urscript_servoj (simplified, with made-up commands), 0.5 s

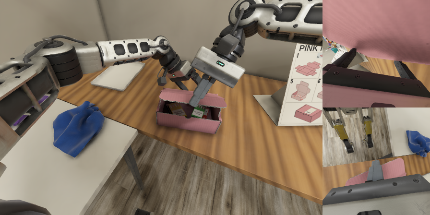R joints 106 22 -102 84 -41 81 58, 395 -2 192, -43 35 -83, 12 94 33, 0. L joints 86 21 -95 62 -52 57 -9, 565 -5 103, 1 -69 -72, 59 59 -55, 110. Torso joints 336. Base. Head 14 45. Camera 119 20 431, 69 17 -71, 24 -97 0
right: servoj([1.8499, 0.3788, -1.7868, 1.4678, -0.7163, 1.4132, 1.0172])
right: rq_move(255)
left: servoj([1.5069, 0.3710, -1.6547, 1.0855, -0.9142, 0.9929, -0.1541])
left: rq_move(0)
set_torso([0.336])
set_base([0.000, 0.000, 0.0000])
set_head([0.2450, 0.7862])

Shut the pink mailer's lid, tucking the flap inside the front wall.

right: servoj([1.7886, 0.3562, -1.8320, 1.4495, -0.7426, 1.3574, 0.9775])
left: servoj([1.5079, 0.3695, -1.6550, 1.0838, -0.9141, 0.9944, -0.1541])
